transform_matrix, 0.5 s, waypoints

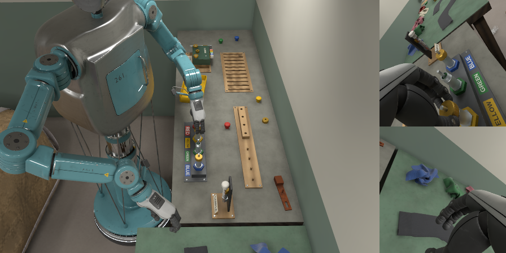R 509 -360 202, 0 0 -100, 100 0 0, 42, tips 15 18 124, 24 75 126, 7 76 125. L 354 133 98, 2 2 -100, -74 68 0, 22, tips 17 -26 124, 24 -62 125, 6 -63 125. Base. Camera 843 -773 1139, -36 61 -71, 87 50 -1
right matrix: 0.003 1.000 -0.003 0.509 1.000 -0.003 0.000 -0.360 0.000 -0.003 -1.000 0.202; gripper: 0.042; thumb: 0.015 0.018 0.124; index: 0.024 0.075 0.126; middle: 0.007 0.076 0.125
left matrix: -0.677 -0.736 0.019 0.354 -0.735 0.677 0.022 0.133 -0.029 0.000 -1.000 0.098; gripper: 0.022; thumb: 0.017 -0.026 0.124; index: 0.024 -0.062 0.125; middle: 0.006 -0.063 0.125
base: 0.000 0.000 0.000

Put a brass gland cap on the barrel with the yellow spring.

right matrix: 0.003 1.000 -0.003 0.509 1.000 -0.003 0.001 -0.360 0.001 -0.003 -1.000 0.202
left matrix: -0.954 0.298 0.019 0.353 0.298 0.955 -0.009 0.134 -0.020 -0.003 -1.000 0.096; gripper: 0.007; thumb: 0.017 -0.043 0.120; index: 0.023 -0.054 0.123; middle: 0.006 -0.057 0.122
